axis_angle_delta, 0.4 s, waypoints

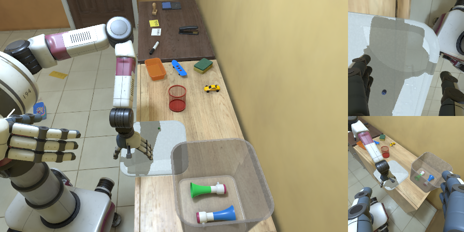R 399 -110 515, 47 64 -61, 87 -47 17, 126, tips 0 -75 145, 23 74 147, 0 74 147, -23 74 147. L 422 162 30, 4 1 -100, -96 -28 -4, 126, tips 0 76 145, 23 -73 147, 0 -73 147, -23 -73 147. Camera 711 -366 903, -14 66 -74, 98 20 -1

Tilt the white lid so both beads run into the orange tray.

right position: 0.0 0.0 0.0
left position: -2.4 1.4 2.3; rotation: 0.14 -0.66 -0.74 9.8; gripper: 12.1; thumb: 0.0 -0.3 0.0; index: 0.0 0.2 -0.1; middle: 0.0 0.2 -0.1; ring: 0.0 0.2 0.0
